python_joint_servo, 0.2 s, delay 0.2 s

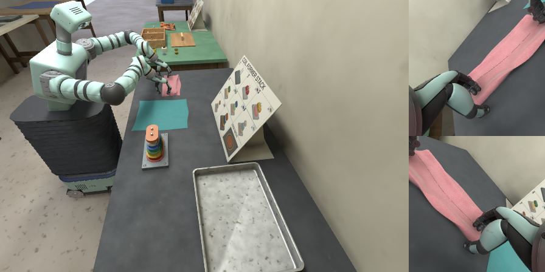R joints 102 53 -68 109 88 -105 115, 606 -78 816, 0 0 -100, 100 -5 0, 34, tips 13 16 104, 18 63 105, 3 63 105. L joints 100 64 -68 112 86 -93 100, 611 131 816, 0 0 -100, -100 5 0, 34, tips 12 -16 104, 17 -62 105, 3 -63 105. Torso joints 76. Base. Camera 692 -1129 1403, 11 73 -67, 99 -15 0
right.servo_j([1.781, 0.921, -1.188, 1.905, 1.531, -1.835, 2.012])
right.gripper.move(0.034)
right.move_thumb(0.013, 0.016, 0.104)
right.move_index(0.018, 0.063, 0.105)
right.move_middle(0.003, 0.063, 0.105)
left.servo_j([1.740, 1.110, -1.184, 1.958, 1.499, -1.618, 1.740])
left.gripper.move(0.034)
left.move_thumb(0.012, -0.016, 0.104)
left.move_index(0.017, -0.062, 0.105)
left.move_middle(0.003, -0.063, 0.105)
torso.move(0.076)
base.move(0.000, 0.000, 0.000)

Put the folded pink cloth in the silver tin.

right.servo_j([1.773, 0.918, -1.190, 1.901, 1.520, -1.828, 2.008])
right.gripper.move(0.030)
right.move_thumb(0.013, 0.020, 0.104)
right.move_index(0.018, 0.059, 0.105)
right.move_middle(0.003, 0.059, 0.106)
left.servo_j([1.733, 1.105, -1.186, 1.954, 1.487, -1.612, 1.738])
left.gripper.move(0.029)
left.move_thumb(0.012, -0.020, 0.104)
left.move_index(0.018, -0.058, 0.105)
left.move_middle(0.003, -0.058, 0.105)
